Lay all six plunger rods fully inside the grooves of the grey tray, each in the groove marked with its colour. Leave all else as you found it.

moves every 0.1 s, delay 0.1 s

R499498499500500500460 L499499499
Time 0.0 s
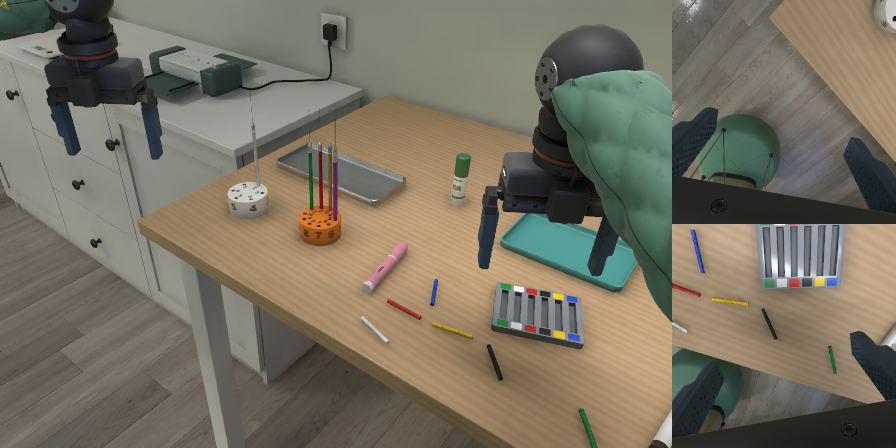C534 R556597378500600500599500489110e567583259 L423589432500600500599500489110e298551416

R497507498500499500460 L499498499
R493522497500496500460
R487538495500494500460
R482549494500492500460
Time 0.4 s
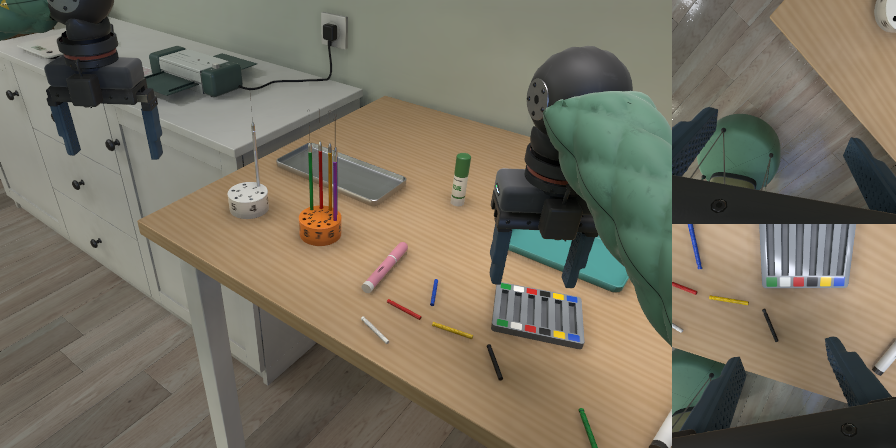C534 R555604377500600500600500493065e566584257 L423589432500600500599500489110e298551416

R482550494501492500465
R486542494501493500500
R491525496e499508498
R495510498500498500500
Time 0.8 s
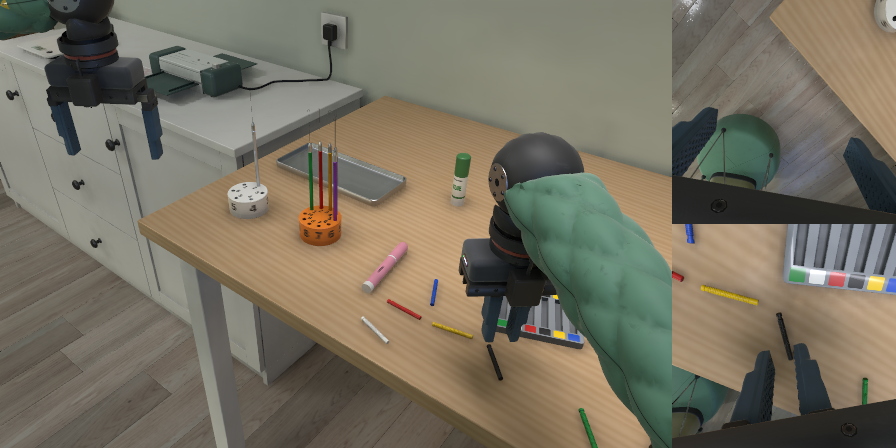C534 R549623375500600500600500503019e566590252 L423589432500600500599500489110e298551416

hold
hold
R499498499
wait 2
R499497499
hold
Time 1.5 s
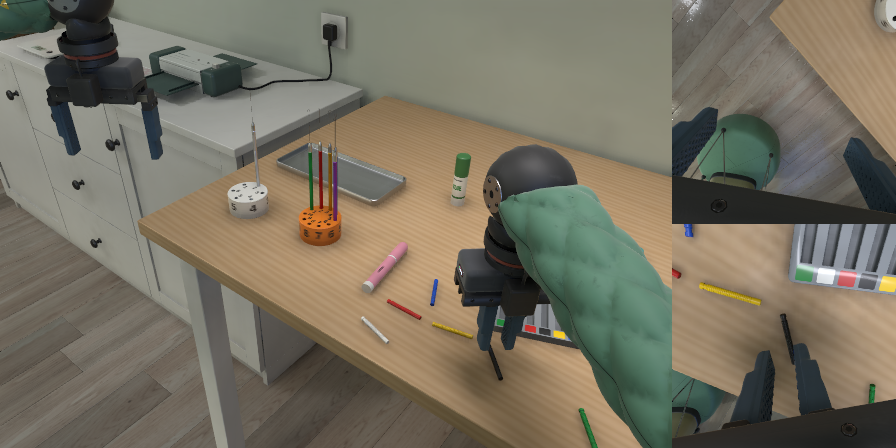C534 R548625375500600500600500504019e565591252 L423589432500600500599500489110e298551416

R499497499
hold
hold
R501506499
R502514499
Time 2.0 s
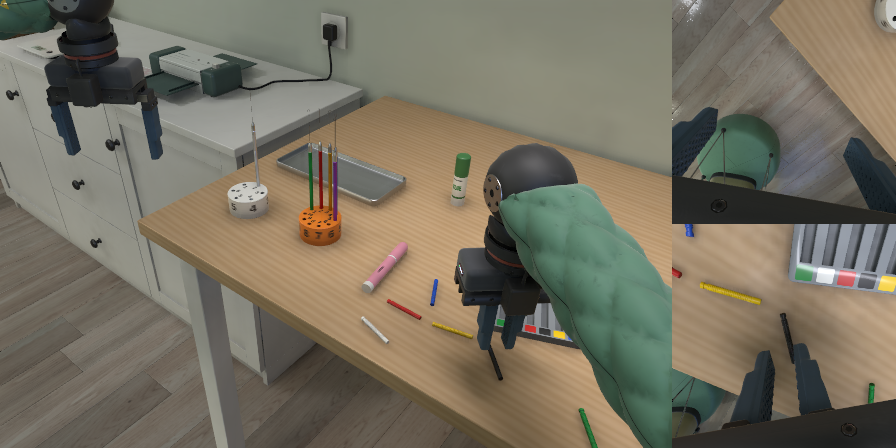C534 R548624375500600500600500504019e565591252 L423589432500600500599500489110e298551416

R502517499
R501515499
R500510499
R499505499500501500500
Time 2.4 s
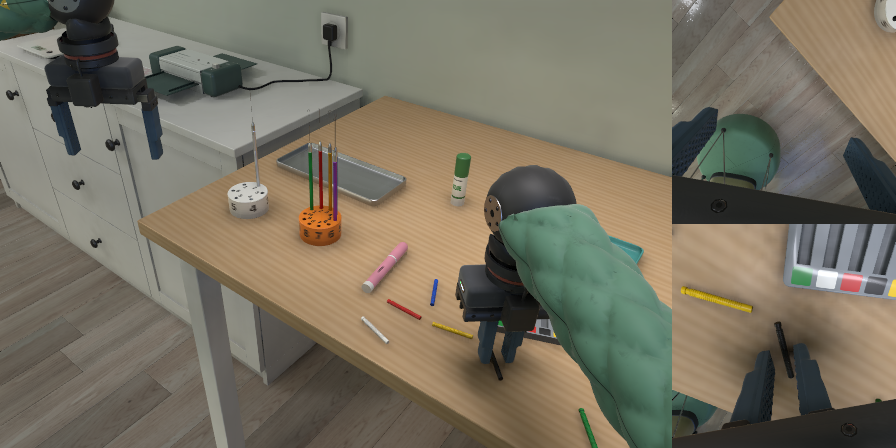C534 R549631375500600500600500504019e565593251 L423589432500600500599500489110e298551416

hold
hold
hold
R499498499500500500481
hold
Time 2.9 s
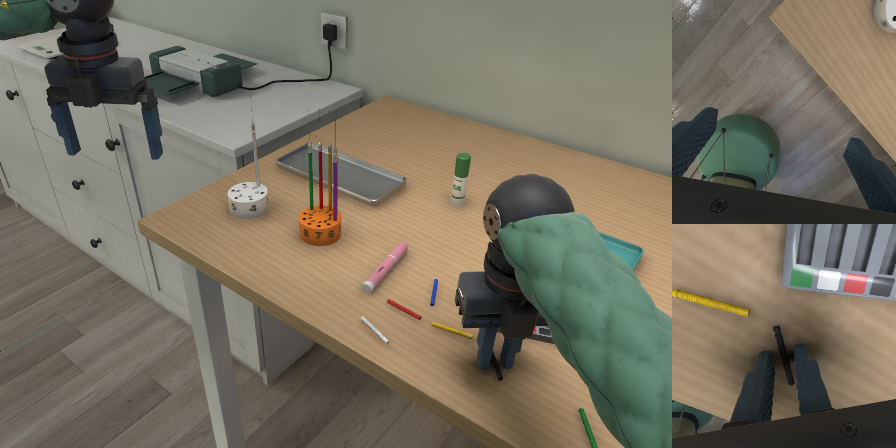C534 R549633375500600500600500503019e565593250 L423589432500600500599500489110e298551416

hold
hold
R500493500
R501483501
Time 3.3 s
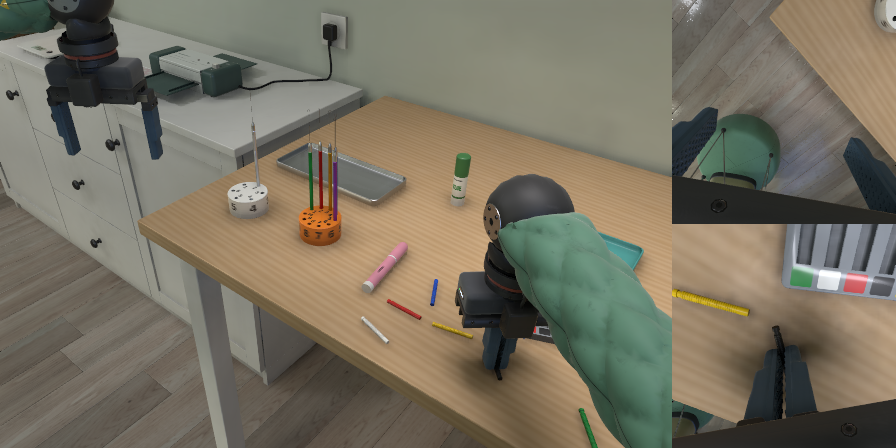C534 R549633375500600500600500503005e565593250 L423589432500600500599500489110e298551416

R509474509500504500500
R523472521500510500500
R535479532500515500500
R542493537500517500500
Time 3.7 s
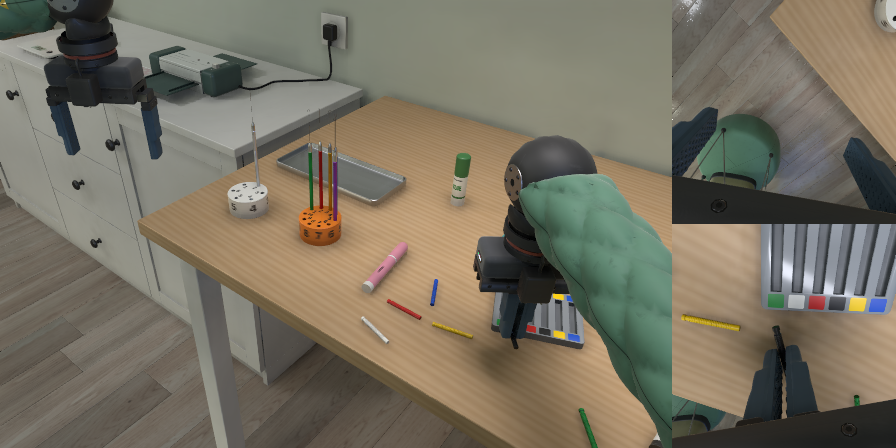C534 R556623381499600500600501494006e566589255 L423589432500600500599500489110e298551416

R540502535501517499500 L499499499
R531506527501514499500
R518505515501510499500
R507501505
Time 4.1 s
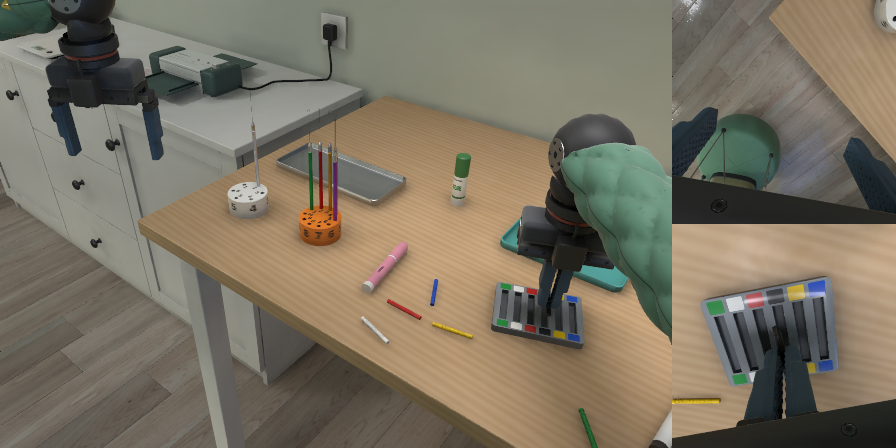C534 R571625394499600500596501472005e567578267 L423589432500600500599500489110e298551416

R501499500
hold
hold
R496503499
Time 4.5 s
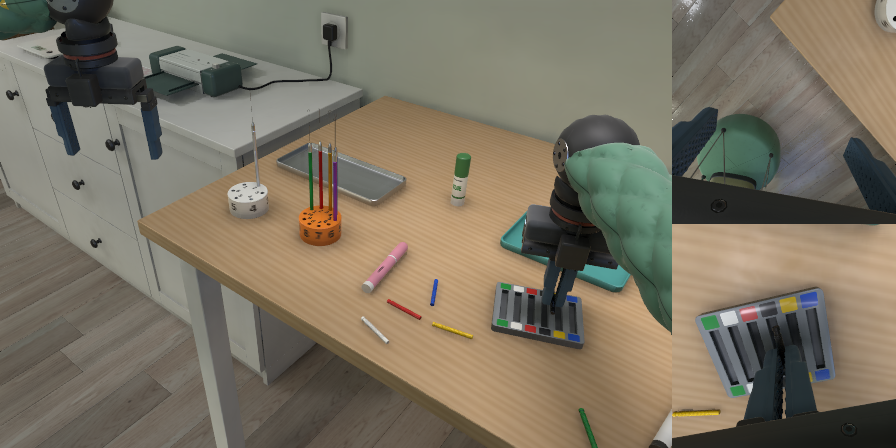C534 R572625395500600500595500470005e567577268 L422589432500600500599500489110e298551416

R494507499
R495509498
R498507499
R499504499
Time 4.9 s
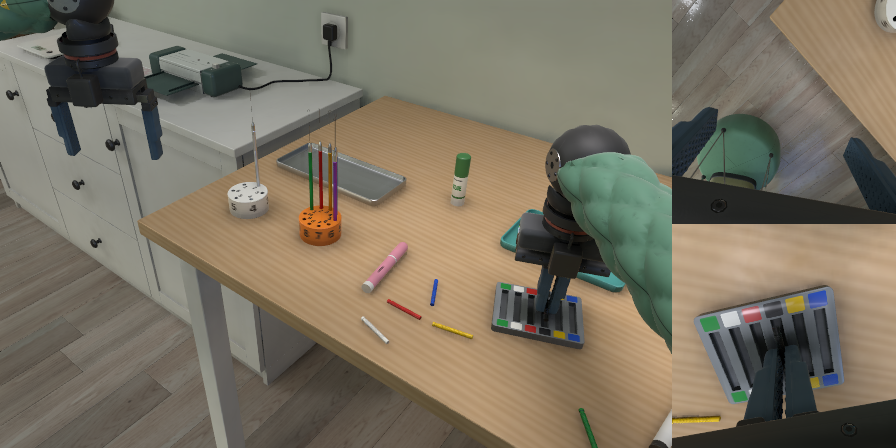C534 R571629395500600500595500470005e567578268 L423589432500600500599500489110e298551416

R499502499
hold
hold
hold
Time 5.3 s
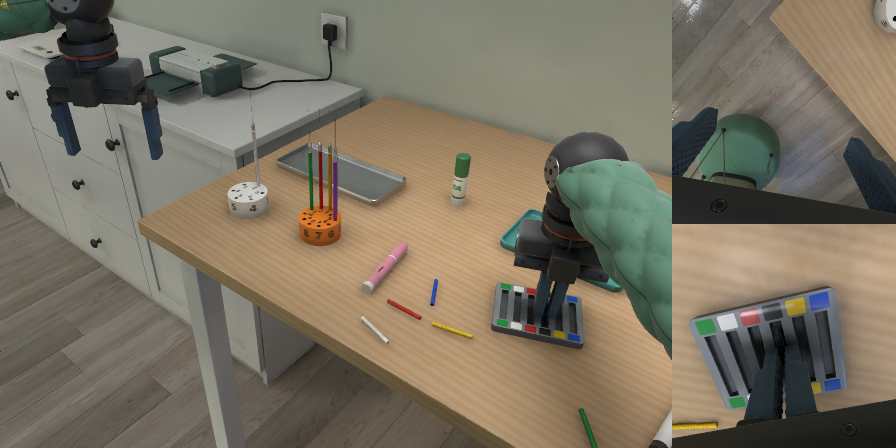C534 R571631395500600500595500470005e567578268 L423589432500600500599500489110e298551416

R499498499500500500513
hold
hold
hold
R498493499
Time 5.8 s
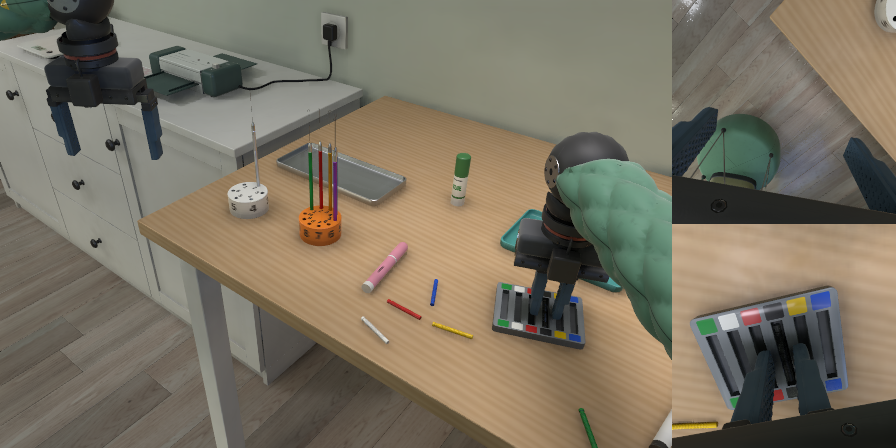C534 R571631395500600500595500470018e567578268 L423589432500600500599500489110e298551416

R496484499500499500500
R487477500500492500500
R472476501500480500500
R457481502500471500500
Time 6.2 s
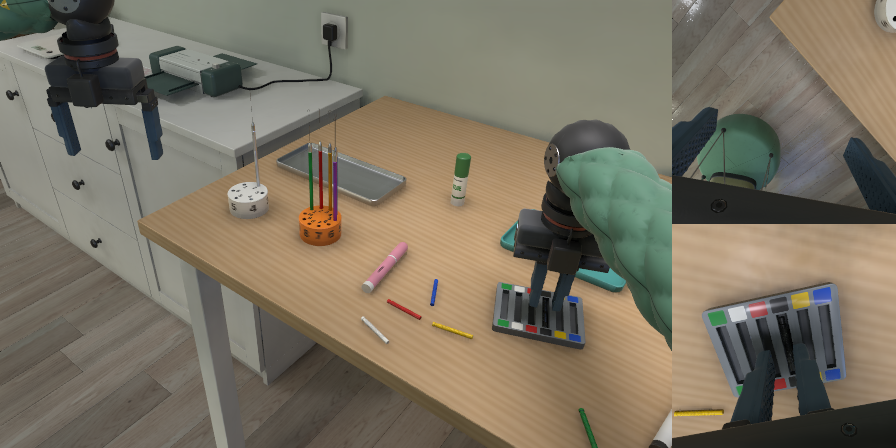C534 R569626395500600500597500474018e567577268 L423589432500600500599500489110e298551416

R449489502500467500500
R447496502500466500500
R445498503500464500500
R446500503500464500500
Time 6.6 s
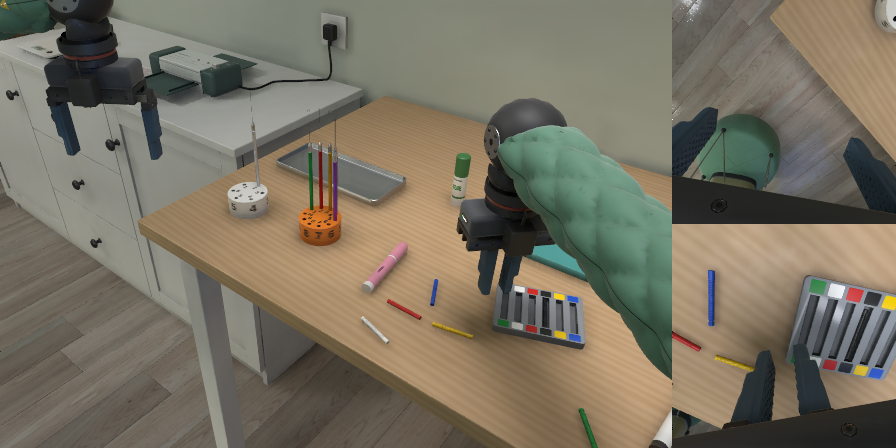C534 R549621397500600500598500519018e567574271 L422589432500600500599500489110e298551416

R446502502500465500500
R452504501500468501500
R463506501500472501500e498489518
R478505500500481501500e499496513
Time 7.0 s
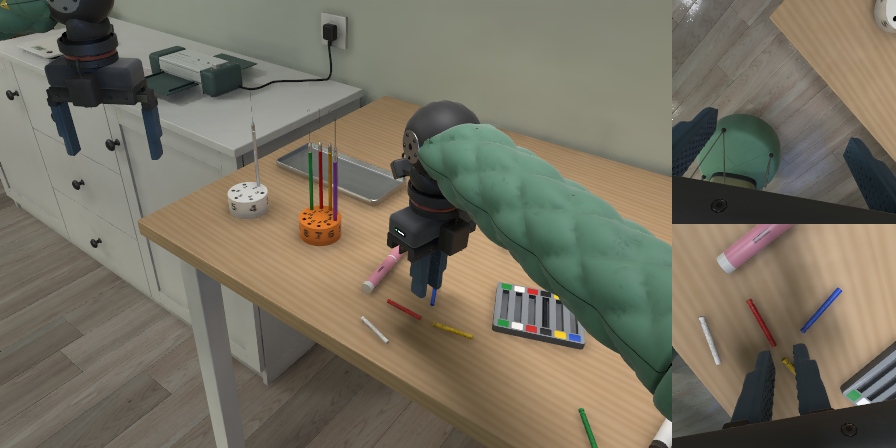C534 R528623398500600500577500564018e566568277 L423589432500600500599500489110e298551416

R490502500
R497499499500498500500
hold
hold
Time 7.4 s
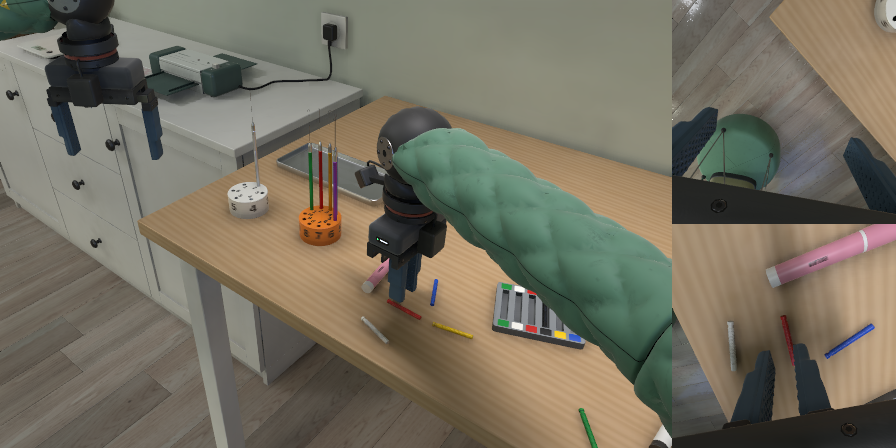C534 R522624398500600500564500577018e566567280 L423589432500600500599500489110e298551416

R501506501
R503514502
R502517501e499494506
R501514500e499492505
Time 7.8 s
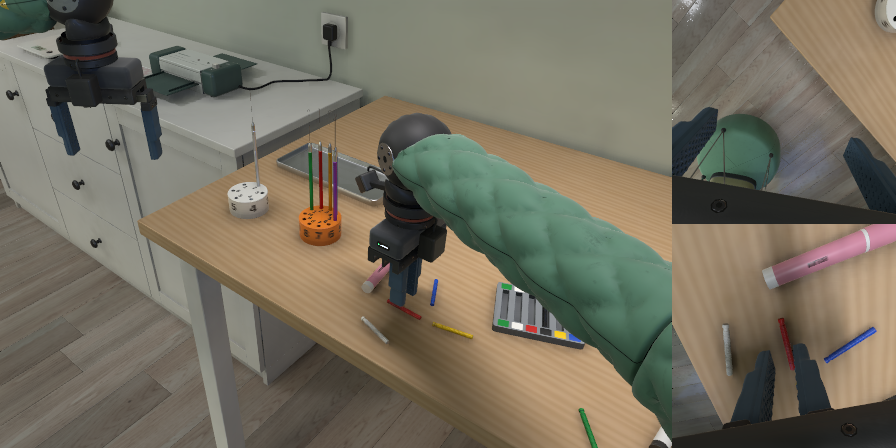C534 R523628399500600500564500577018e566567280 L422589432500600500599500489110e298551416

R500508499
R499505499
hold
hold
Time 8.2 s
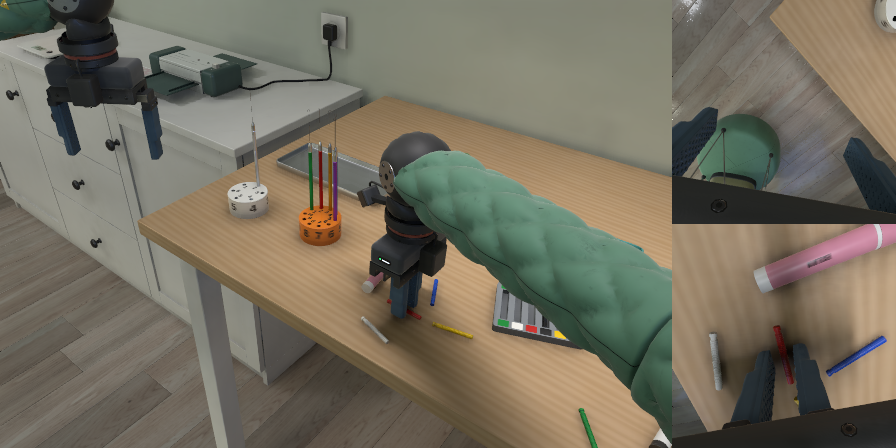C534 R523633399500600500564500577018e566566280 L423589432500600500599500489110e298551416

hold
R499498499501500500482
hold
R499498499500500500500
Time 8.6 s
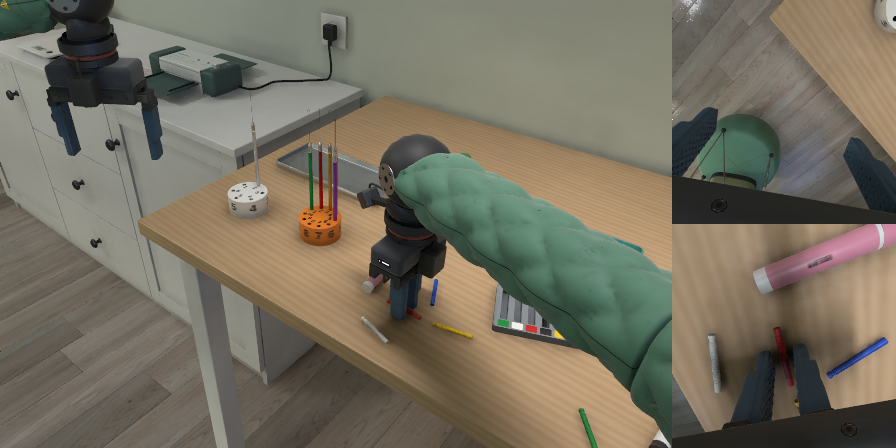C534 R523633399500600500564500577018e566567280 L423589432500600500599500489110e298551416

hold
hold
hold
R500492499
R502482499500501500500
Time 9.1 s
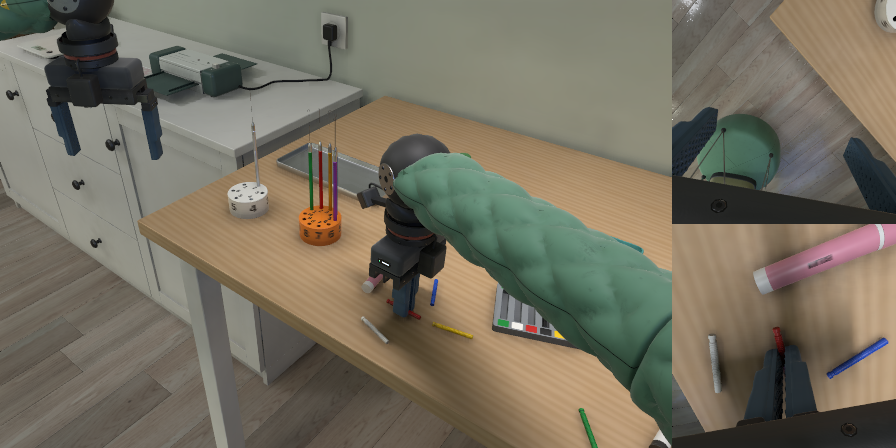C534 R523633399500600500564500577005e566566280 L423589432500600500599500489110e298551416

R510475498500508500500
R523472497500520500500
R536477497500529500500
R543488497500533500500
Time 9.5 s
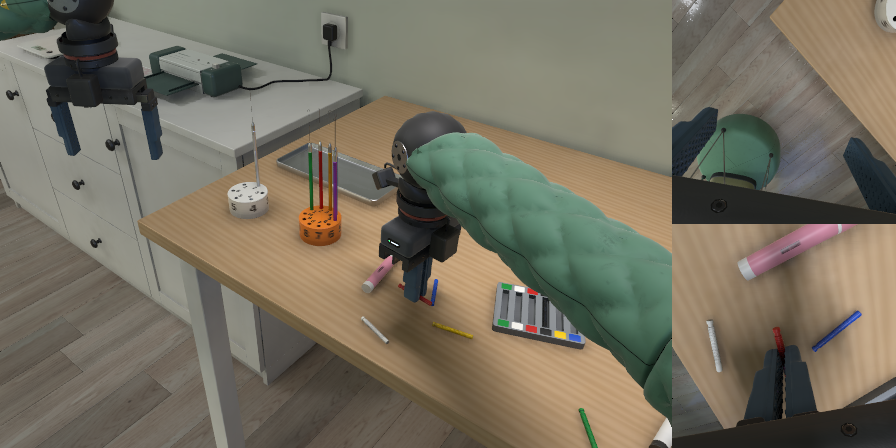C534 R529624399500600500574500567005e566567277 L423589432500600500599500489110e298551416

R546497497500534500500
R547499497500536499500
R546500496499535499500
R546502496500535499500
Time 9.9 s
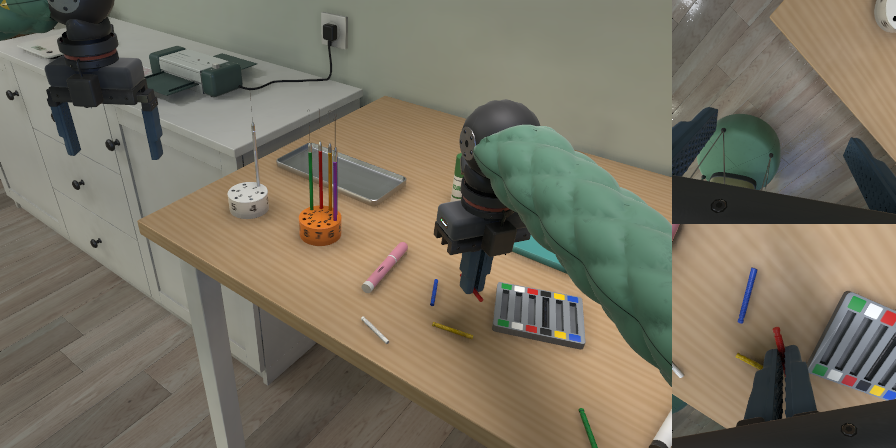C534 R548622398499600500597501523005e567572272 L423589432500600500599500489110e298551416

R540504497500532499500
R530506498500527500500
R518505498500519500500
R507502498
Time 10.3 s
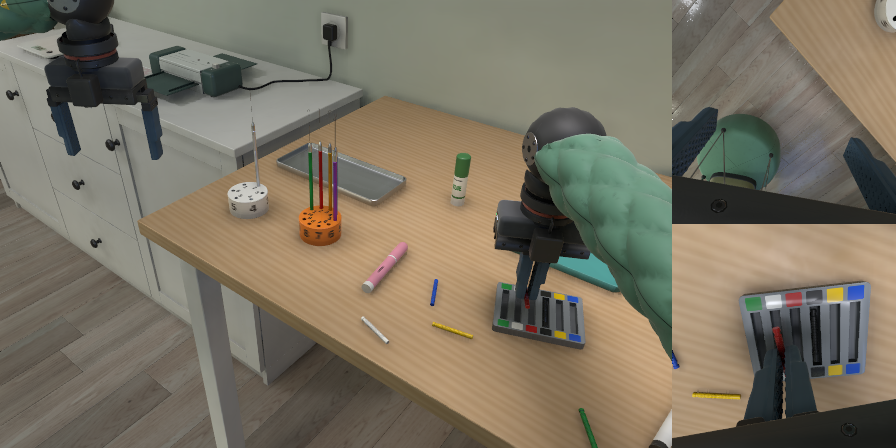C534 R565624397499600500597501477005e567574270 L423589432500600500599500489110e298551416

hold
hold
hold
hold
R499503499
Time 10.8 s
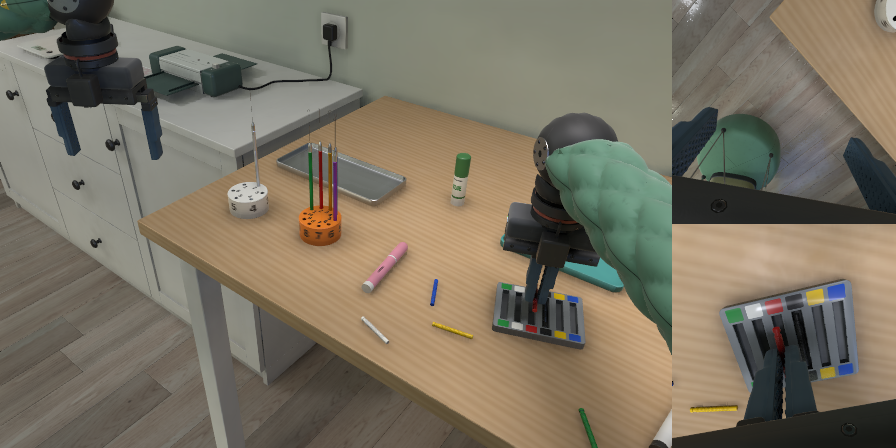C534 R567625397499600500595501470005e567575269 L423589432500600500599500489110e298551416

R499507499
R499508499
R499506499
R499504499
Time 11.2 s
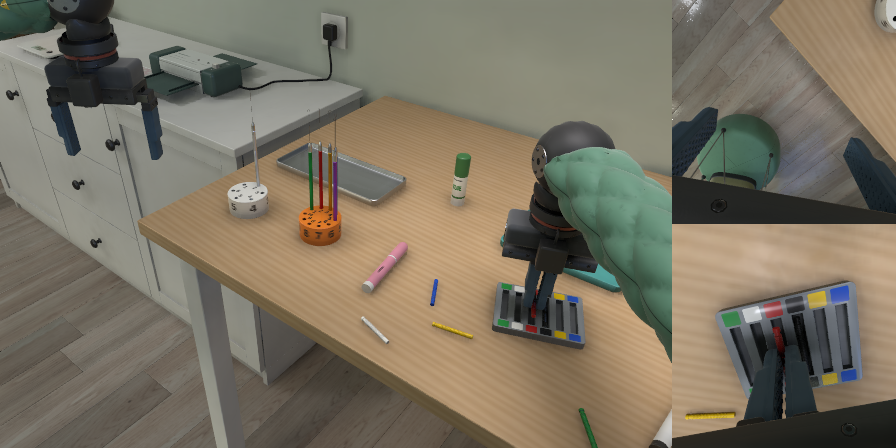C534 R567628397499600500595501470005e567575269 L423589432500600500599500489110e298551416

R499502499
hold
hold
hold
